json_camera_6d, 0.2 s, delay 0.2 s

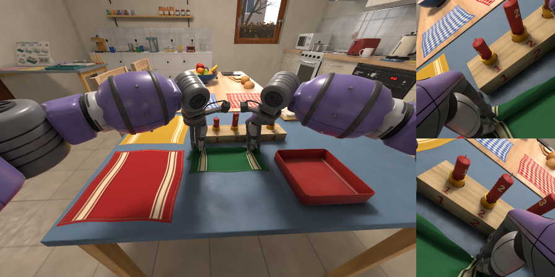R 153 25 511, 1 92 40, -3 -40 92, 0, tips 15 38 125, 21 49 125, 5 48 125, -13 47 122. L -25 30 503, 1 92 40, 3 40 -92, 0, tips 15 -40 124, 23 -52 126, 3 -50 125, -13 -52 121. Base. Camera 336, 0 -82 -57
{"right": {"position": [0.153, 0.025, 0.511], "rotation": [-0.999, 0.023, -0.023, -0.030, -0.399, 0.916], "gripper": 0.000, "thumb": [0.015, 0.038, 0.125], "index": [0.021, 0.049, 0.125], "middle": [0.005, 0.048, 0.125], "ring": [-0.013, 0.047, 0.122]}, "left": {"position": [-0.025, 0.030, 0.503], "rotation": [1.000, -0.017, 0.024, 0.029, 0.395, -0.918], "gripper": 0.000, "thumb": [0.015, -0.040, 0.124], "index": [0.023, -0.052, 0.126], "middle": [0.003, -0.050, 0.125], "ring": [-0.013, -0.052, 0.121]}, "base": [0.000, 0.000, 0.000]}

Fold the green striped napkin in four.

{"right": {"position": [0.153, 0.026, 0.512], "rotation": [-0.999, 0.024, -0.022, -0.030, -0.399, 0.917], "gripper": 0.000, "thumb": [0.018, 0.064, 0.115], "index": [0.019, 0.033, 0.118], "middle": [0.005, 0.043, 0.122], "ring": [-0.013, 0.047, 0.122]}, "left": {"position": [-0.025, 0.030, 0.503], "rotation": [1.000, -0.017, 0.024, 0.029, 0.395, -0.918], "gripper": 0.036, "thumb": [0.015, -0.021, 0.124], "index": [0.021, -0.073, 0.125], "middle": [0.004, -0.072, 0.125], "ring": [-0.012, -0.072, 0.121]}, "base": [0.000, 0.000, 0.000]}
